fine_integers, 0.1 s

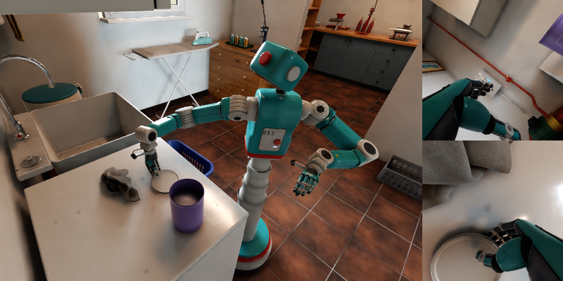R 224 -453 24, 51 51 -69, -49 -49 -72, 22, tips 10 15 82, 14 47 83, 2 46 82, -8 47 80, -18 49 72. L 365 21 135, 61 -45 -65, -53 38 -76, 63, tips 10 8 81, 14 -70 82, 3 -70 83, -8 -70 80, -19 -69 68. Camera 796 -236 620, -81 -1 -59, -5 100 5
22421,-45350,2399,-21904,9092,-3833,2190,1017,1483,8214,1416,4685,8272,239,4641,8240,-796,4675,8041,-1829,4872,7202,36499,2135,13479,-11568,22790,-10513,6340,994,774,8129,1408,-6959,8196,276,-7007,8254,-829,-7021,8023,-1856,-6866,6760

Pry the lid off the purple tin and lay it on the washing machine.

21404,-46341,2481,-22086,9156,-3785,2183,1016,1504,8215,1438,4640,8289,244,4565,8267,-790,4680,8037,-1836,4878,7183,36479,2128,13485,-11566,22789,-10516,6340,993,756,8135,1423,-6919,8160,261,-6972,8271,-831,-7024,8021,-1857,-6864,6761
